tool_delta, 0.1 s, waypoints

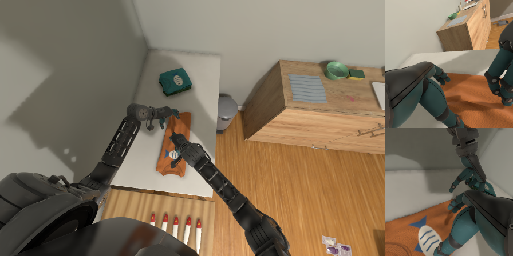R -84 749 179, -15 99 -7, -42 0 91, 88, tips 15 -5 125, 23 98 125, 6 98 126, -10 40 66. L -125 756 325, 10 99 -10, -78 2 -63, 88, tips 15 5 124, 24 -98 125, 6 -98 125, -10 -40 66. Base. Camera 835, 0 93 36, 100 0 0

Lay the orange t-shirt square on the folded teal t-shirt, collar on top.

R467511508493504528501t500500500i500500501m500500500r500500501 L514517505505503476499t500500501i500499500m500500500r500500500 B499500500
